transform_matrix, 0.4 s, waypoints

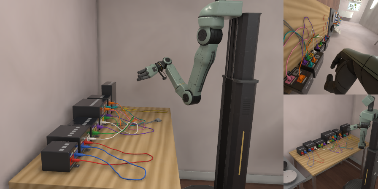R 496 -253 279, 89 -14 -43, 18 98 5, 12, tips 22 35 129, 24 78 131, 7 52 90, -14 49 80. Base. Camera 535 1437 525, -4 -98 -20, -100 4 1
matrix: -0.414 0.177 0.893 0.496 0.116 0.983 -0.141 -0.253 -0.903 0.045 -0.428 0.279; gripper: 0.012; thumb: 0.022 0.035 0.129; index: 0.024 0.078 0.131; middle: 0.007 0.052 0.090; ring: -0.014 0.049 0.080
base: 0.000 0.000 0.000

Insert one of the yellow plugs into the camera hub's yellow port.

matrix: -0.415 0.177 0.893 0.496 0.116 0.983 -0.141 -0.253 -0.902 0.045 -0.428 0.199; gripper: 0.011; thumb: 0.023 0.035 0.129; ring: -0.014 0.049 0.079
